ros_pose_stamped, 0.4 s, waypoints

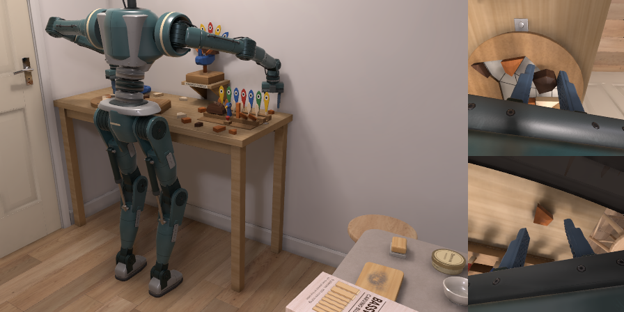R 575 -395 47, 0 0 -100, 49 -87 0, 53. L 251 370 88, 0 -1 -100, -98 21 0, 34. Base. Camera -1442 -1465 643, 78 51 -36, 54 -84 0
right_pose: {position: {x: 0.5749, y: -0.3950, z: 0.0466}, orientation: {x: -0.967, y: -0.255, z: 0.001, w: 0.000}}
right_gripper: {position: 0.0527}
left_pose: {position: {x: 0.2512, y: 0.3703, z: 0.0881}, orientation: {x: 0.629, y: -0.777, z: 0.003, w: 0.002}}
left_gripper: {position: 0.0342}
base: {forward: 0.0000, left: 0.0000, turn_left: 0.000}

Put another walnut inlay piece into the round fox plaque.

right_pose: {position: {x: 0.5750, y: -0.3950, z: 0.0466}, orientation: {x: -0.967, y: -0.255, z: 0.002, w: 0.000}}
left_pose: {position: {x: 0.2222, y: 0.4423, z: 0.0711}, orientation: {x: 0.485, y: -0.875, z: 0.001, w: 0.002}}
left_gripper: {position: 0.0323}
base: {forward: 0.0001, left: 0.0001, turn_left: 0.000}
